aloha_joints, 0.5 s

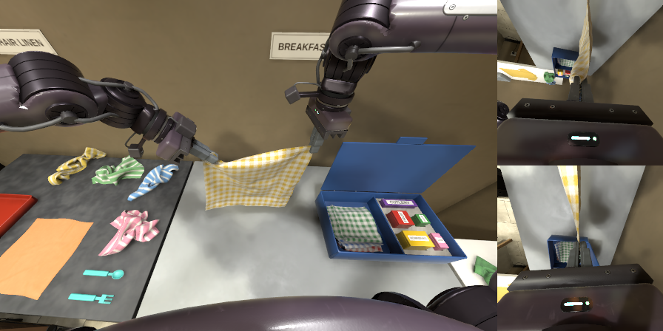R joints 148 37 -129 108 -79 41 57, 449 -209 378, 0 0 -100, 100 3 0, 2. L joints 137 55 -124 120 -35 38 -94, 439 58 374, 2 -68 -73, 100 3 0, 2. Torso joints 768. Base. Head -5 48. Camera 134 -7 677, 66 -6 -75, -9 -100 0
[2.386, 0.957, -2.160, 2.086, -0.607, 0.658, -1.633, 0.02, 2.583, 0.654, -2.252, 1.880, -1.378, 0.718, 0.993, 0.02, 0.768, 0.000, 0.000, 0.000, -0.088, 0.839]

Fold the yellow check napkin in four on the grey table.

[2.276, 1.116, -2.167, 2.114, -0.451, 0.657, -1.696, 0.00, 2.584, 0.658, -2.256, 1.880, -1.380, 0.716, 0.984, 0.00, 0.768, 0.000, 0.000, 0.000, -0.087, 0.839]
